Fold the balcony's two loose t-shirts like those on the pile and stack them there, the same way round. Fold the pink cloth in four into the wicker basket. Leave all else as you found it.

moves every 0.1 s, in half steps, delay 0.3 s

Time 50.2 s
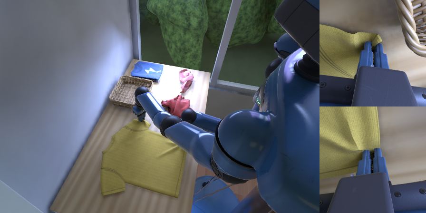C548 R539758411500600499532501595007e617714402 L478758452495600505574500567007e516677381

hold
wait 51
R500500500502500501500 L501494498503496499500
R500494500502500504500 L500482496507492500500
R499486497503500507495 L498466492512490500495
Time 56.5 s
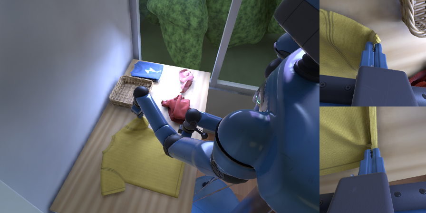C548 R538751409491600504533499595002e621713402 L477742446493597522561487578004e521695363

R495488485504502505500 L488472458512486496500
R494490482504502505500 L487476457512486496500
R496492483503500502500 L485482456512486496500
R496494483504500500500 L484486453512488496500
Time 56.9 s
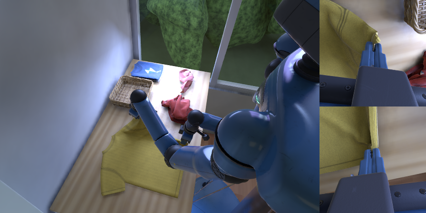C548 R537748406487599507533498594002e622713403 L474734438493595530552478582004e522700355

R494494482504500500500 L485488451511488493500
R494496482504502500500 L485492451511488493500
R496498483504502500500 L483496452511488493500
R495500485506500499500 L483500452510488492500
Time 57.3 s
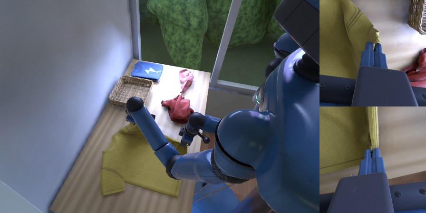C548 R536747402485598510533495594002e621713403 L471730427492592539543468585004e523705346

R493502484505500496500 L485506451510488492500
R494504482505502496500 L485510451510488492500
R496504483505502496500 L485512451509488489500
R495504485506500494500 L486518454509488489500
